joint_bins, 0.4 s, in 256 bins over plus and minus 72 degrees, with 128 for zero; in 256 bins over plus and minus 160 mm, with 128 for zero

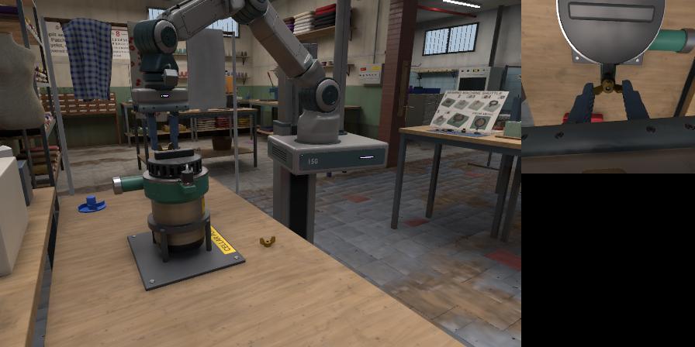R joints 78 42 28 80 -21 63 -67, 346 -519 228, -1 0 -100, 35 -94 0, 35. Torso joints 531. Base. Camera 1102 -508 355, -93 26 -27, 28 96 -1

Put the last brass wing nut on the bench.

128 127 128 127 129 130 127 0 128 128 128 128
